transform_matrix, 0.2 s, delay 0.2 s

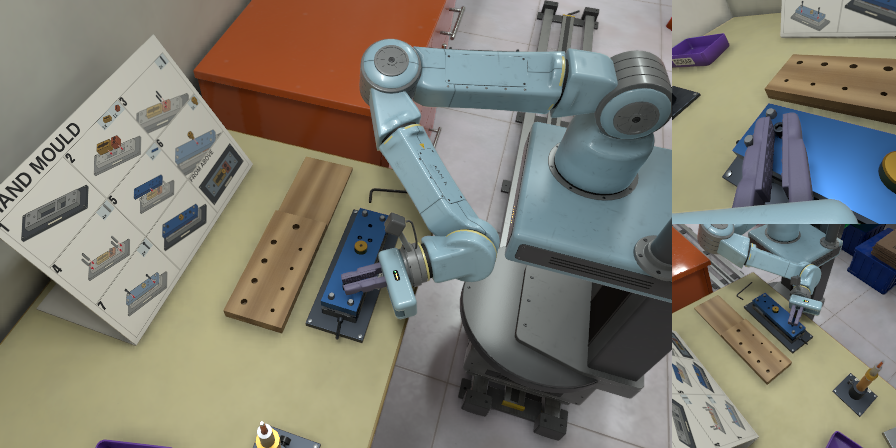R 419 419 804, 85 50 -15, 51 -86 0, 8. Camera 289 852 1520, 21 -58 -79, -95 -33 -1
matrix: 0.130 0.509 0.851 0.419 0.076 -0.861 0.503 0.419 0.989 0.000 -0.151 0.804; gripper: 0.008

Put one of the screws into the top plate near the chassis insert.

matrix: 0.130 0.510 0.851 0.419 0.077 -0.860 0.504 0.419 0.989 0.000 -0.151 0.803; gripper: 0.024
